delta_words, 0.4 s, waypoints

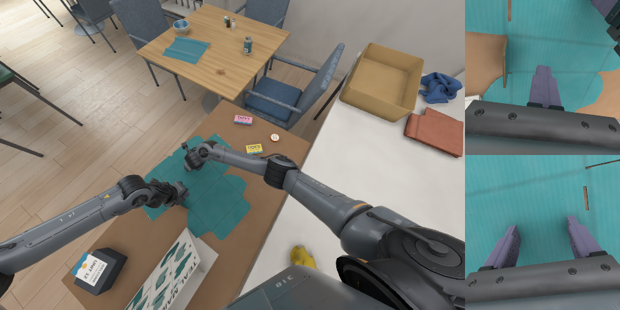R -214 790 309, -27 92 27, 70 0 72, 70. L -216 724 137, 19 96 20, 68 -28 68, 0. Base. Camera 809, 0 91 42, 100 0 0

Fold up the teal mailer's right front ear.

R right 2 down 10 near 2 tipnear 1 cw 1 L left 4 up 9 near 1 open 1 B500500500
